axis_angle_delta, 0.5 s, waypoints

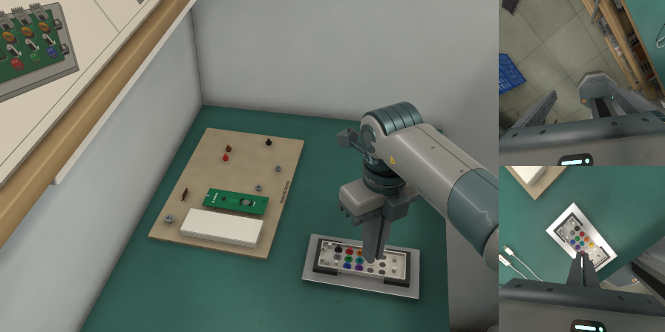R 356 -443 69, -1 -1 -100, -92 39 0, 5. L 413 158 324, 0 0 -100, 0 -100 0, 128. Base. Camera 921 -188 785, -55 -52 -65, -65 76 -5

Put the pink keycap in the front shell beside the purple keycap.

right position: 0.2 0.8 -1.6; rotation: 0.96 -0.28 -0.02 0.3; gripper: 0.0
left position: 0.0 -0.1 0.0; rotation: 0.19 -0.98 -0.05 0.1
base: 0.0 0.0 0.0
